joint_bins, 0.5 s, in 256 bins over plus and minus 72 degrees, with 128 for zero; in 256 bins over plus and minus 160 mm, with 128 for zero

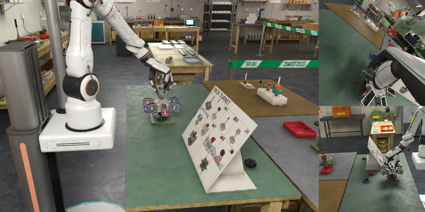R joints -53 2 128 -65 45 80, 432 334 1016, 1 -3 -100, 100 2 1, 23, tips 21 44 176, 33 88 178, 8 88 178, -15 61 80, -31 59 73. Torso joints 569. Base. Camera 269 -1055 1489, 11 92 -38, 99 -11 1

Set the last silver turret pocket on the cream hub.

128 130 128 127 127 130 16 128 128 128 128 128 128 128 128 128 128 128 128 128 128 128 128 128 128 128
